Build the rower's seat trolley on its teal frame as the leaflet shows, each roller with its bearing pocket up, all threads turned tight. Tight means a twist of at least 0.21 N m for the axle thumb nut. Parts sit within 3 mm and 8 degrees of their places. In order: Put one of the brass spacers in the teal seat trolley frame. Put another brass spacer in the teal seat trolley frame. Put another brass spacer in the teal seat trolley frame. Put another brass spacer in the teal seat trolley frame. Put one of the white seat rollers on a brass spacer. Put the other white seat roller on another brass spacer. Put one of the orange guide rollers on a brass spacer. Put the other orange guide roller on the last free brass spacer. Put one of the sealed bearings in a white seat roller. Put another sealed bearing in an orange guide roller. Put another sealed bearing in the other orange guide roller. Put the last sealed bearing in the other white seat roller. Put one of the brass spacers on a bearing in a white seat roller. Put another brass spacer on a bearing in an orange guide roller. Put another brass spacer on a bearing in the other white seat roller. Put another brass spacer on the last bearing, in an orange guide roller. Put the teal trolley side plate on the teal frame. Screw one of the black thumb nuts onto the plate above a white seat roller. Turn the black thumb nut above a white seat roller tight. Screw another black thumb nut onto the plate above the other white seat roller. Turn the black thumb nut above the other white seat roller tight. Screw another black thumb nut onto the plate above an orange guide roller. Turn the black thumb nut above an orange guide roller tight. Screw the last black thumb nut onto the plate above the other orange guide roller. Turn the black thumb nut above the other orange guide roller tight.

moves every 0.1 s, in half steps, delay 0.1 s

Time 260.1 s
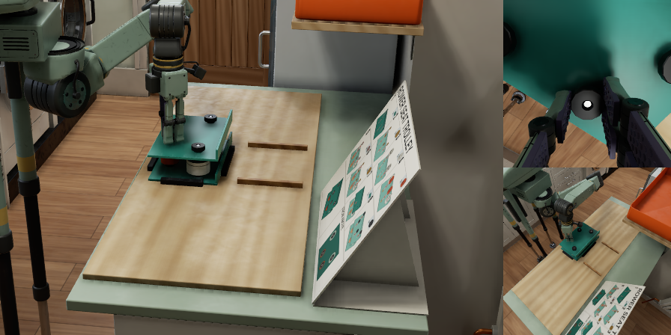C525 R456678670500600500531500405027e447636758

R500500500500612500500e502506501
R500500500500612500500e500502500
R500500500500612500500e497498501
R500500500500610500500e503504499
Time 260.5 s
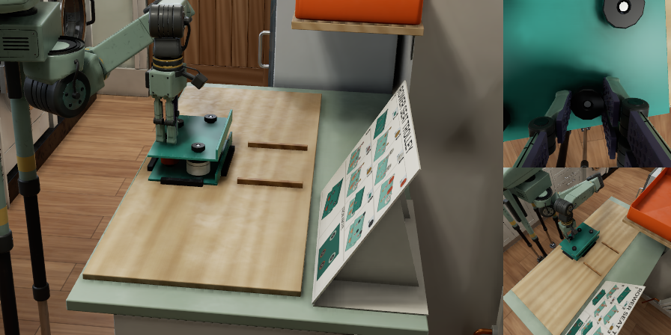C525 R456678670501600500450500413027e447637758

R500500500500612500500e505508498
R500500500500612500500e500502500
R500500500502608501500e495490502
R500500500502608501500e496490500
